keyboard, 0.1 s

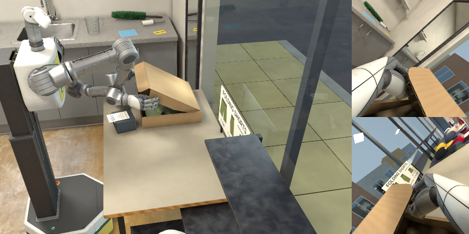R -112 959 1563, 92 9 39, 39 0 -92, 3, tips 17 39 134, 26 59 135, 7 58 137, -12 60 130. L -174 957 1891, 100 8 -3, -3 -1 -100, 0, tips 17 -42 134, 25 -59 137, 6 -58 134, -11 -63 130. Base. Camera 1139, 0 57 82, 100 0 0

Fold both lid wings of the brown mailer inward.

L> w1
